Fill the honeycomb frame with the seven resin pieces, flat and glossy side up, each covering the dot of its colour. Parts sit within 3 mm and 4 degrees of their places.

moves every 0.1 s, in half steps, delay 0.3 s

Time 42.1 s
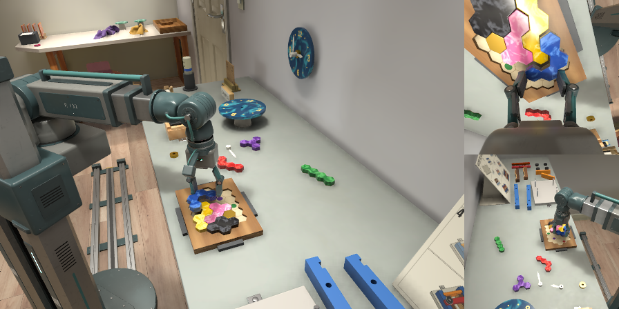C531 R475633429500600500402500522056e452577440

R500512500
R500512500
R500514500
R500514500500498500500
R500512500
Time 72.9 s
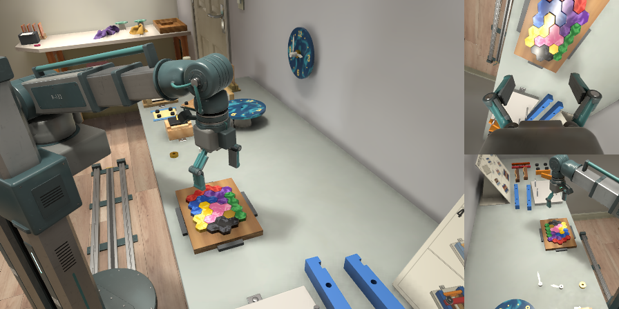C531 R485605403500600500567500574096e465553416

hold
hold
hold
hold
hold
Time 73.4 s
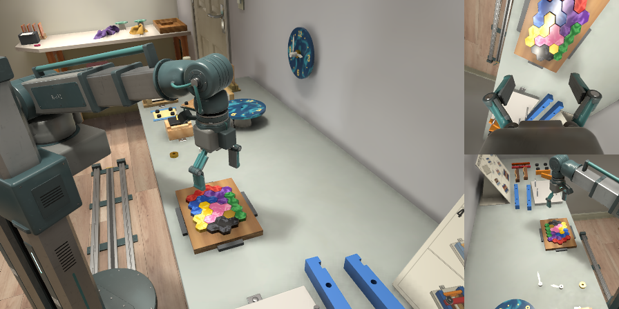C531 R485605403500600500567500574096e465553416

hold
hold
hold
hold
hold
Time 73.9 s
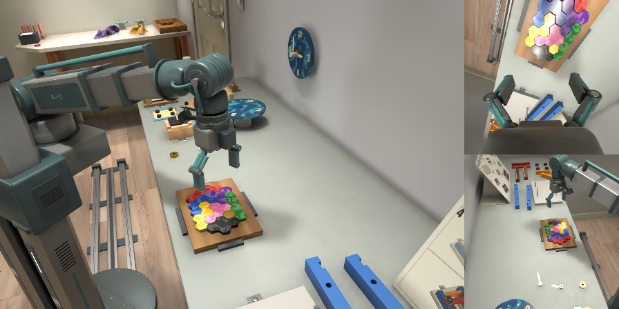C531 R485605403500600500567500574096e465553416

done
